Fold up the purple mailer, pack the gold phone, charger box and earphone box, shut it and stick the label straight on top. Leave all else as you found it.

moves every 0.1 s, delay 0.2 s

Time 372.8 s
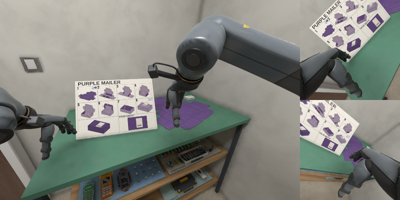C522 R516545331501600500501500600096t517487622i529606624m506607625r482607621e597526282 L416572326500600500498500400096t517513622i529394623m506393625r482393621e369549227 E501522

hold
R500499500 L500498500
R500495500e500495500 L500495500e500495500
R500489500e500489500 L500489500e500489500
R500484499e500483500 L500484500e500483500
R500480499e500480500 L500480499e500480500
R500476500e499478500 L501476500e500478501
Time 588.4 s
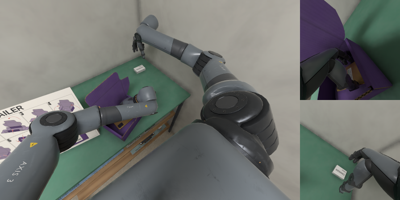C555 R478606423500600500442500581087t517495624i528598625m506599624r487540566e553567338 L466651333485595473587500450068t517496623i527411625m506411624r487459563e434572274 E465555

Lt500507500
Lt500505500
Lt500501500
Lt500499500
Lt500503500i500496500m500496500
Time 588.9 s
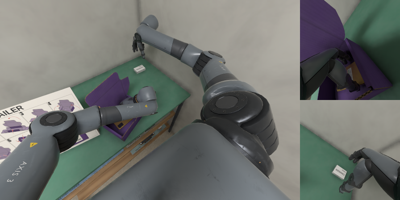C555 R478606423500600500442500581087t517495624i528598625m506599624r487540566e553567338 L466651333485595473587500450077t517501624i528407625m506407624r487460567e434572274 E465555

Lt500507500i501493500m500492500
Lt500506500
hold
Lm500497500
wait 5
L499500500
hold
hold
hold
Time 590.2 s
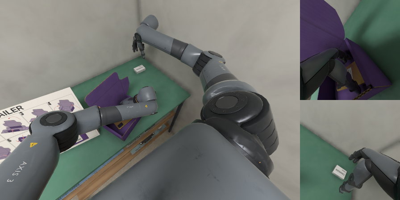C555 R478606423500600500442500581087t517495624i528598625m506599624r487540566e553567338 L466651333485595473587500450091t517507624i528400625m506399625r487460567e433572274 E465555

L501492499t500496500i500504500m500505500
L502484498t500492502i500503501m500504500r500500499
L503479498t500481503i499509502m500510501r500500497
L503477499t501469501i499515502m500515500e495484504
L503476500501501500500t500504499i500500499m500500499r500500501e495477506
L502477499502503499500t500502499i500498499m500501499r500500501e489479503
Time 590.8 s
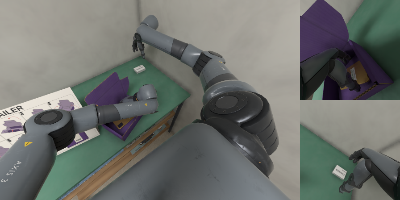C555 R478606423500600500442500581087t517495624i528598625m506599624r487540566e553567338 L467646332485595473586500450079t517499625i528403626m506403625r487460566e432570275 E465555

L502478496506507495500t500520497i501491498m500491500r500500502
L502477494510511492500r500500501
L501477492512512492500m500496500
L501476489511512492500
L499465486507508495500
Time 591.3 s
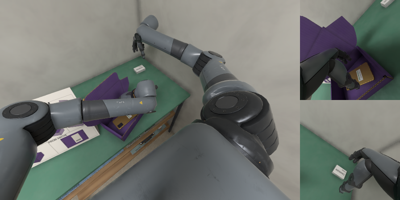C555 R477606423500600500442500581087t517495624i528598625m506599624r487540566e552567338 L468633331489598484581499441078t517499624i528405625m506404625r487460566e421560274 E465555

L497453485504503499500e480476493
L495447484502501502500e485465495
Re501499500 L494445484502501502500e489448495
L492445483502501502500e491437491
L490446483502501502500e494438486
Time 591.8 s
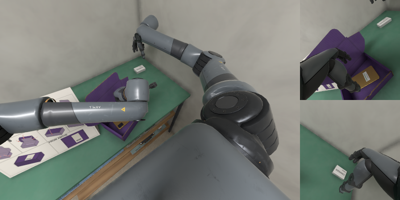C555 R478606423500600500442500581087t517495624i528598625m506599624r487540566e553567338 L467613325494600498573503432083t517503624i528404625m506403624r487460567e408549269 E465555

L486447483501501502500e491442478
L480449483501501502500e486454472
L472453484502500502500e478469466
L465458486502500502500
L458464487502501502500
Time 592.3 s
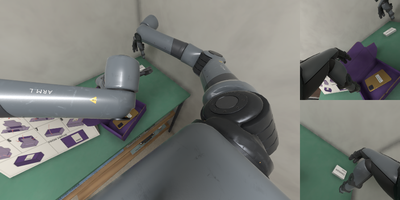C555 R477606423500600500442500581087t517495624i528598625m506599624r487540566e553567338 L460584316491600503571509430083t517503623i528404625m506403624r487460567e401519260 E465555

L453470488502501502500
L450476489502501502500
L448481491502501502500
L451484492e477515454
L454486493501501501500e477536464
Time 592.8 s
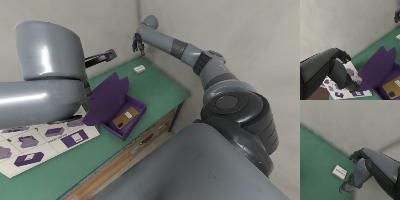C555 R478606423500600500442500581087t517495624i528598625m506599624r487540566e553567338 L438566310488599508569515430083t517503623i528404625m506403624r487460567e386513236 E465555

L454488492502501502500e477551468
L450489489502501502500e484544463
L448488486503501502500e491529454
L448488482503501502500e498515447
L449488478503501502500e506501442
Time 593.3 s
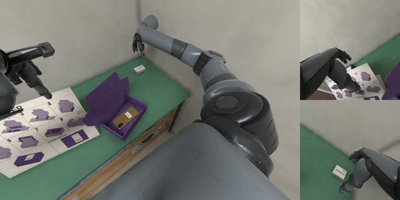C555 R478606423500600500442500581087t517495624i528598625m506599624r487540566e553567338 L412559305485598512567519428083t517503623i528404625m506403624r487460567e375531213 E465555

L450489475503501502500e515488438
L451490472503501502500e527472433
L453492470503501502500
L455492467503501502500
L457493464503501502500
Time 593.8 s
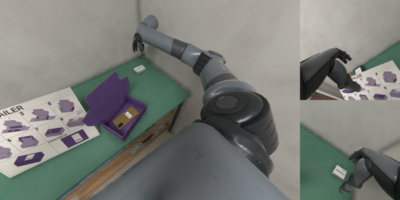C555 R478606423500600500442500581087t517495624i528598625m506599624r487540566e553567338 L384553294482597517565525428083t517503624i528404625m506403624r487460567e381528181 E465555

L457493462503500502500e554467464
L457493462503500502500
L459494464503501502500e534491480
L463496467503501502500e524497486
L470497473503501502500
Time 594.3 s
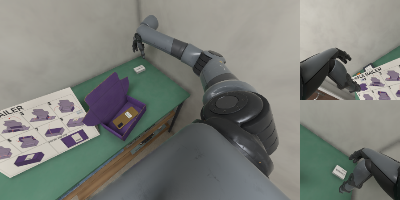C555 R477606423500600500442500581087t517495624i528598625m506599624r487540566e553567338 L360550275479595522563530428083t517503623i528404625m506403624r487460567e407509158 E465555

L479498481503501501500
L488499489502501501500
L495500496
hold
L500500500
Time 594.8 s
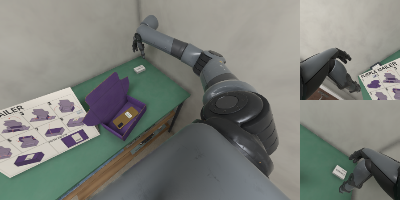C555 R478606423500600500442500581087t517495624i528598625m506599624r487540566e553567338 L347548263477593528560536428083t517503623i528404625m506403624r487460567e416508153 E465555

hold
R500502500 L500501499
R500507500e499509500 L500507500e500507500
R500515500e499517500 L500515500e500516500
R500522500e500522500 L500522501e500522500
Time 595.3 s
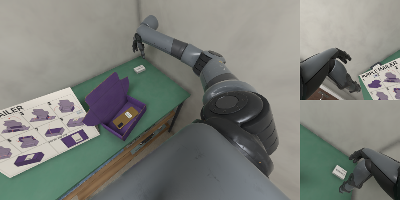C555 R478606423500600500442500581087t517495624i528598625m506599624r487540566e553567338 L346548263477593528560536428083t517503623i528404625m506403624r487460567e416508153 E465555

R499526500e500524500 L500526501e500522500
R500526500e500524499 L500527500e500522500
R500524499e500523500 L500524499e500521500
R500521499e500521500 L501521499e500521500
R500521499e500520500 L501520500e500521500
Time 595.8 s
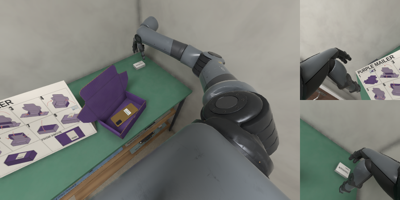C555 R478607423500600500442500581087t517495624i528598625m506599624r487540566e553567338 L346550263477593528560536428083t517503623i528404625m506403624r487460567e416507153 E465555

R500520500e500520500 L500520500e500521500
R500519500e500521500 L500520500e500521500
R500519500e500520500 L500519500e500521500
R500516500e500519501 L500515500e500521500
R500508500e500512501 L500508500e500515500
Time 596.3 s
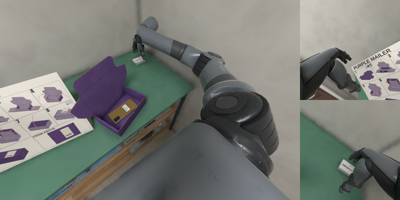C555 R478607423500600500442500581087t517495624i528598625m506599624r487540566e553567338 L346550262477593528560536428083t517503623i528404625m506403624r487460567e416507153 E465555

hold
hold
hold
hold
hold
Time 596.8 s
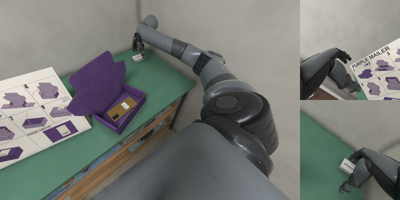C555 R477605423500600500442500581087t517495624i528598625m506599624r487540566e553567338 L346548263477593528560536428083t517503623i528404625m506403624r487460567e416508153 E465555

Rt500499500i500501500
Rt500498500i500503500m500501501r500499506
Rt500495499i501505499m500504500r500504529
Rt500494498i501506499m500507500r498533552
Rt500494499m500507500r495562548
Rr495562526
hold
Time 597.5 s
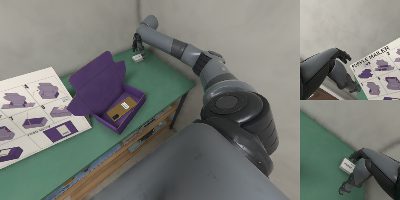C555 R477605423500600500442500581095t517491623i529603624m506602625r487543595e553567338 L346548263477593528560536428083t517503623i528404625m506403624r487460567e416508153 E465555

Rr498516498
Rt500504501r500503499
R495502511t500509502i499495502m500494500r501494500
R488504528t500511502i499489502m500488500r501489500
R483510534500499500500i499489501r501489500
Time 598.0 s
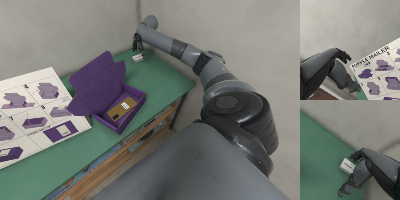C555 R477606423500600500442500581096t517488622i529606624m506607625r482606621e553567338 L346548263477593528560536428083t517503623i528404625m506403624r487460567e416508153 E465555

R484516530t500505500i500496500m500496500r500496500
R490519519t500503500i500499499m500496500r500497500
R496517509t500499500i500501500m500499500
R500512503t500504501i500497500m500497500
Rt500501500i500498500m500498500
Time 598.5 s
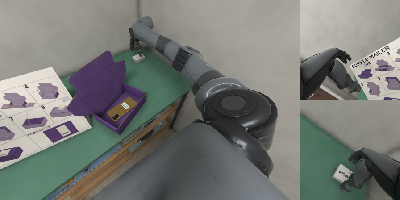C555 R471612437500600499441501581080t517500624i528596625m506596625r483594621e531564340 L346548263477593527560536428083t517503623i528404625m506403624r487460567e417508153 E465555

Ri500499500m500499500
Rt500505500i500498500m500499500
Rt500498500i500501500
R502507501t500501500i500499500
R505519503t500504500i500497500m500498500
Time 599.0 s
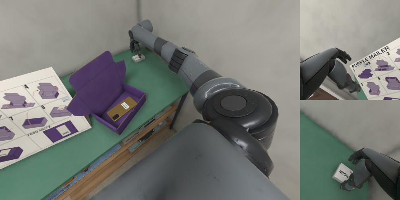C555 R471615438500600500441500581075t517502624i528593625m506593625r483593621e528565340 L346548263477593528560536428083t517503623i528404625m506403624r487460567e416508153 E465555

R504523502t500500499i500499500m500500499
R501519501t500504500i500497500m500498500
R501511500t500496500i500501500m500501500 L500500500
R500504500t500497500
Rm500501500
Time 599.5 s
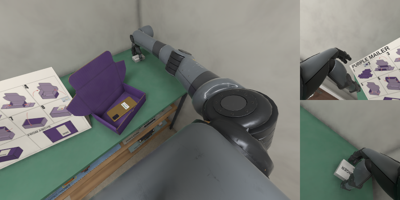C555 R472623438500600500442500581071t517504624i528591625m506592624r483593621e525566339 L346548263477593528560536428083t517503624i528404625m506403624r487460567e416508153 E465555

Rm500499500
Rt500504500i500495500m500494500r500495500
Rt500510500i499490500m500488500r501489500
Rt500511500i499489500m500488500r501489500
Rt500510500i499490500m500488500r501489500
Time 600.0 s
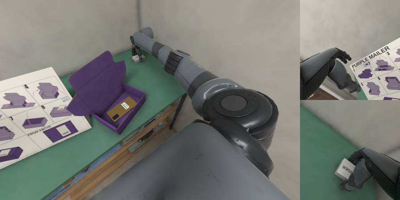C555 R472624439500600500441500581073t517502624i528591625m506591625r483592621e524566339 L346548263477593528560536428083t517503623i528404625m506403624r487460567e416508153 E465555

Rt500509500i500496500m500495500r500495500
Rt500497500i500495500m500500499r500495500
Rt500501500i500499500m500500499r500495500
Rt500506499i500497499m500498499r500499499
Rt501512499i500496499m500497500r500499499
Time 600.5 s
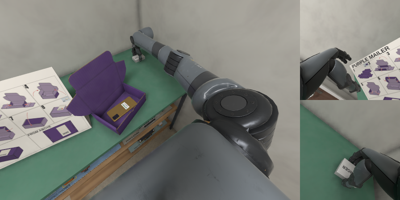C555 R472624439500600500441500581052t517511624i527580625m506580625r485579621e524566339 L346548263477593528560536428083t517503623i528404625m506403624r487460567e416508153 E465555

Rr500499499
Rt500511499i500494500m500495500r500499500
Ri500493499
hold
hold
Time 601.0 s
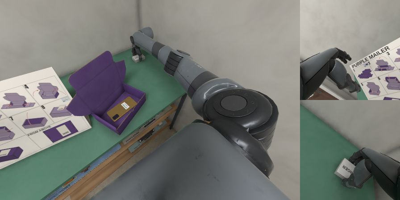C555 R472624439500600500441500581051t517512624i526579625m506579624r485578621e524566339 L346548263477593528560536428083t517503623i528404625m506403624r487460567e416508153 E465555

R500495500
R500489500
R500480500
R500474497500498500500
R504470485500492500500
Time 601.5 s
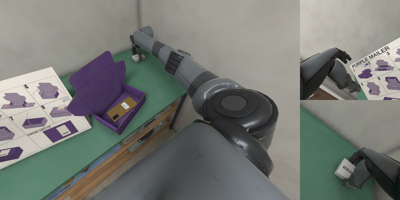C555 R472622439500600500442500581050t516511624i526578624m506578625r485578621e525566339 L346548263477593528560536428083t517503623i528404625m506403624r487460567e416508153 E465555

R508468472500486500500e547508500
R511465465499482500500
R511464463499481501500
R510465463499480501500
R510465463499480500500
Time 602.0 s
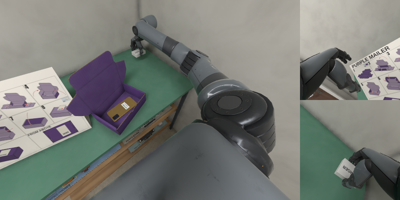C555 R475606429500600500428500570050t516511624i526578624m506578625r485578621e543567339 L346548263477593528560536428083t517503623i528404625m506403624r487460567e416508153 E465555

R510464463499480500500
R510464463498481500500
R511464463498481500500
R511465463499480501500
R509466461499480501500
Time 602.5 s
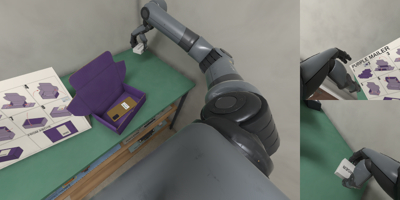C555 R480587409500600501408500540050t516511624i526578624m506578625r485578621e559564337 L346548263477593528560536428083t517503624i528404625m506403624r487460567e416508153 E465555

R509469460499481500500
R508474457499481500500
R506481453498480500500e516493493
R503490451498480500500
R502497450499480500500
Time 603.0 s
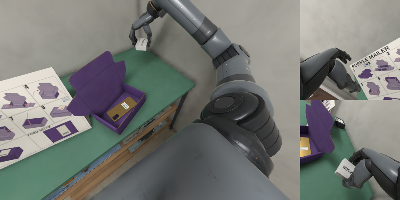C555 R485571388500600501400500506050t516511624i526578624m506578625r485578621e569559334 L346548263477593528560536428083t517503623i528404625m506403624r487460567e416508153 E465555

R499505450499481501500
R495511450498481500500t502511499i500495500m500495499
R491517453498480500500
R487522457499480500500
R483528461499481501500
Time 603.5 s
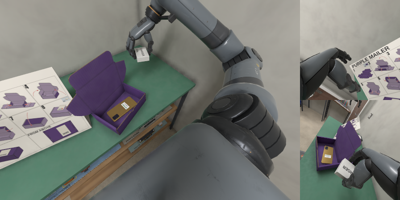C555 R485571361500600501404501471050t516511624i526578624m506578625r485578621e576560330 L346548263477593528560536428083t517503623i528404625m506403624r487460567e416508153 E465555

R481531464499481501500
R480533467499481500500
R479533469499481500500
R480530472500481500500
R483526476500481500500e482508506
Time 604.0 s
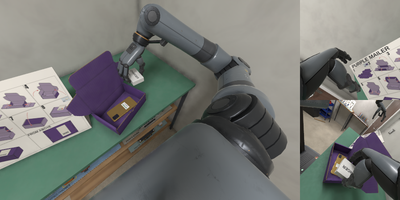C555 R477586341500600500421500439050t518512624i526579625m506578625r485578621e571569330 L346548263477593528560536428083t517503623i528404625m506403624r487460567e416508153 E465555

R487520482500481501500t499511499e484503506
R491514488499482501500
R496507493499488500500
R499502498
hold
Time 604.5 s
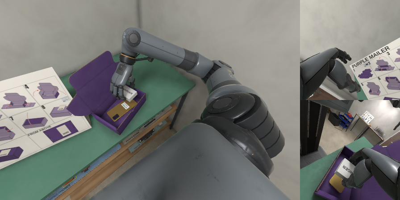C555 R469599329500600500447500415050t517512623i526579625m506578625r485578621e561574333 L346548263477593528560536428083t517503623i528404625m506403624r487460567e416508153 E465555

hold
R495512502
R491526505
R493533504
R498533502
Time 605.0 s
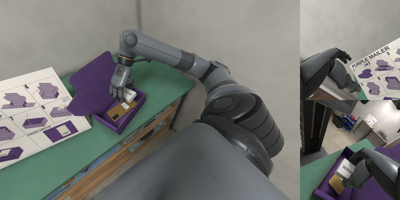C555 R467601329500600500450500414050t516512623i526578625m506578625r485578621e559575333 L346548263477593528560536428083t517503623i528404625m506403624r487460567e416508153 E465555

R500530500
R501525499
R501519499
R500513500
R500507500
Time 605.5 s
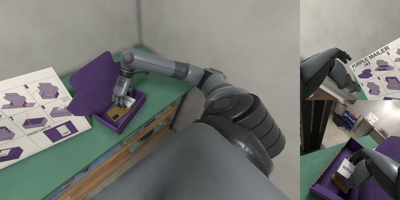C555 R466617330500600499450500414050t516512623i526578625m506578625r485578621e559581330 L346548263477593528560536428083t517503623i528404625m506403624r487460567e416508153 E465555

hold
R500500500
hold
hold
Rt501511499m500495498
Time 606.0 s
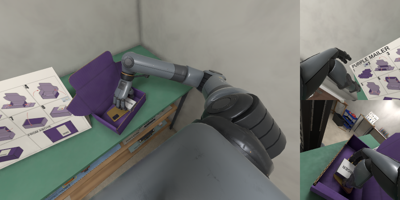C555 R466621330500600500450500414050t516512623i526578625m506578625r485578621e559582330 L346548263477593528560536428083t517503623i528404625m506403624r487460567e416508153 E465555

Rt501505500i500497500m500497499 L499498500
Rt499500500i500499500m500500501r500500501 L497494500
R500495500t500499500i500501500m500501501r500501500 L495490500
R500486500t500499500i500502500m500502500r500502500 L494489499
R500472500t500498500i500503500m500502500r500503499 L494490499
R502459499t500498500i500503500m500503500r500504500 L495490499
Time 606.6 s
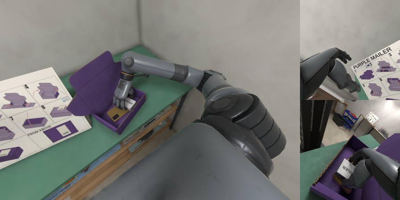C555 R466620330500600500450500414053t516510623i526579625m506579625r485579621e559582330 L345545263477593528560536428083t517503623i528404625m506403624r487460567e416508153 E465555

R503453495t500495500i501506500m500507500r499507500 L495489499
R504453489500501500500t500497500 L495489499
R504462480500503500500 L496492499
R504475472500506500500
R503486471500507500500t500501500
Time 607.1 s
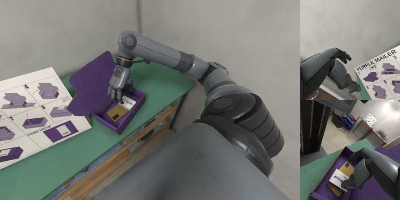C555 R467598327500600500449500414064t516506624i527586625m506586625r484586621e559576333 L341540262477593527560536428083t517503623i528404625m506403624r487460567e414509154 E465555

R502492476500507500500
R501495485500505500500
hold
R500500500499501500500
hold
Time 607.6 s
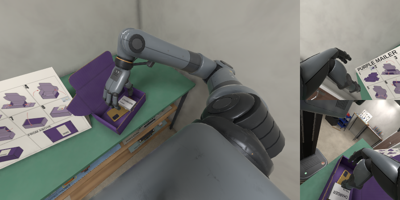C555 R468592315500600501440500420063t516507624i527586625m506587625r484587621e563573332 L341539262477593528560536428083t517503623i528404625m506403624r487460567e413509154 E465555

hold
E506499
E525496
E554491
E587486
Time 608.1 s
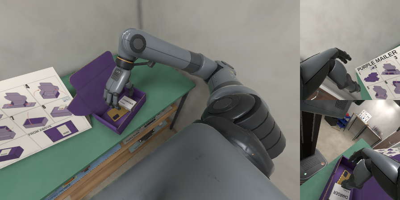C555 R469592316500600500439500421063t516507624i527586625m506587625r484587621e565574331 L342539264477593528559536428083t517503623i528404625m506403624r487460567e412509155 E466555

E617481
E640477
E653475
E657474
E651475
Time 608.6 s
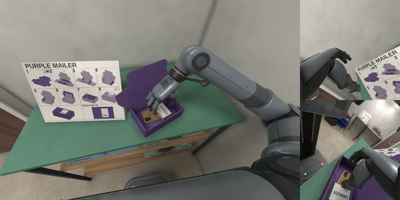C550 R516594316500600500407500464063t516507624i527586625m506587625r484587621e606575281 L380541337495593535514536408083t517503623i528404625m506403624r487460567e385511207 E497550

E635478
E610482
E579488
hold
hold
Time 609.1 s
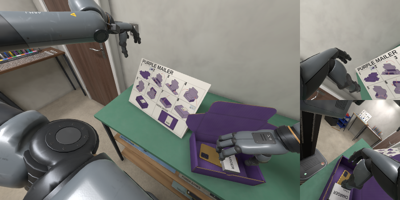C543 R569596279500600500406500535063t516507624i527586625m506587625r484587621e613578192 L482544386520593530448536422083t517503623i528404625m506403624r487460567e399514286 E539543

hold
hold
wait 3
B500500499
B499500494
B498500486
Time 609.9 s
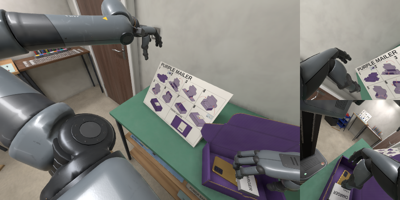C542 R574597270500600500411500545063t516507624i527586625m506587625r484587621e608578180 L500544386523593528440536428083t517503623i528404625m506403624r487460567e406514296 E545542

B497500475
R500500499 L501499499 B495500466
L502499499 B494500458
B493500451
R500500499 L501500499 B492500444
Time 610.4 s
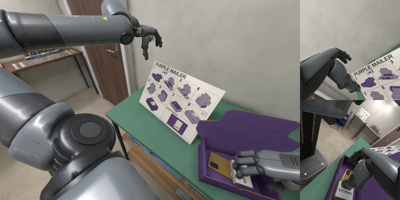C542 R574597270500600500411500545063t516507624i527586625m506587625r484587621e608578180 L500544386523593527440536428083t517503623i528404625m506403624r487460567e406514296 E545542

B491501438
B490501432
B490501427
B489501423
R500500499 L500500500 B488501420
